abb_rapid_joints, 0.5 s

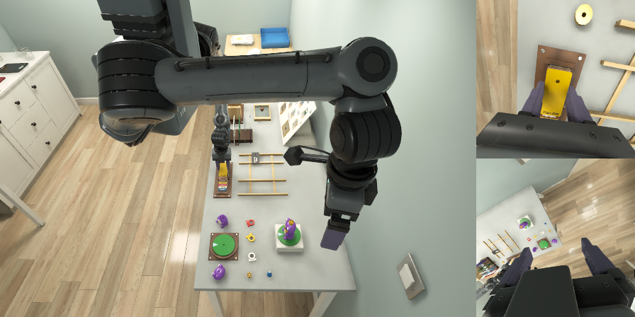R joints 142 32 -144 76 -83 45 116, 541 -374 659, 0 0 -100, 0 -100 0, 94. L joints -12 51 -68 110 -10 -58 10, 76 214 47, 0 0 -100, 97 26 0, 41. Torso joints 741. Base. Camera 468 -675 1109, -23 66 -72, 96 28 -5
T_ROB_R: MoveAbsJ [141.9,31.5,-143.5,76.0,-83.3,45.4,116.2], vmax, fine, tool0;
T_ROB_R: g_MoveTo 94.0;
T_ROB_L: MoveAbsJ [-12.4,51.3,-67.7,110.3,-10.1,-57.8,9.6], vmax, fine, tool0;
T_ROB_L: g_MoveTo 41.3;
Set_torso [741.4];
Set_base [0.0,0.0,0.0];

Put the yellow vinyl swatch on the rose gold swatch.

T_ROB_L: MoveAbsJ [-12.0,50.4,-68.0,108.3,-9.6,-56.9,9.0], vmax, fine, tool0;
T_ROB_L: g_MoveTo 56.3;
Set_base [-0.2,-0.2,0.0];
